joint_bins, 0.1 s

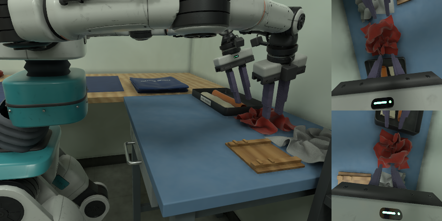R joints 95 33 -96 59 -80 72 -63, 663 -229 891, 25 19 -95, 97 -5 24, 32. L joints 94 -18 -99 16 -79 70 -61, 672 -75 893, 28 -21 -94, -95 5 -30, 32. Torso joints 290. Base. Camera 163 -715 1087, 30 90 -31, 95 -31 3

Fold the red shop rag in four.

127 128 128 128 128 127 128 58 128 134 127 141 127 124 133 59 128 128 128 128
